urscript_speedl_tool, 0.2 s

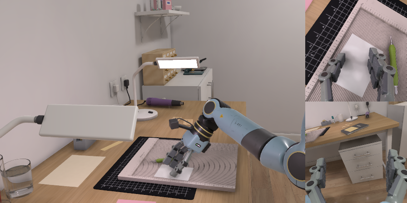R 850 362 1258, -94 12 31, 32 18 93, 104. L 33 438 847, -62 78 3, -14 -14 98, 49. Camera 1214, -1 25 97, 100 6 0

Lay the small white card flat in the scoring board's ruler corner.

speedl(in_tool([0.000, 0.000, 0.001, 0.00, 0.00, 0.00]), a=5) # right
rq_move(0) # right
speedl(in_tool([0.083, 0.027, 0.066, -0.05, 0.27, 0.01]), a=5) # left
rq_move(137) # left
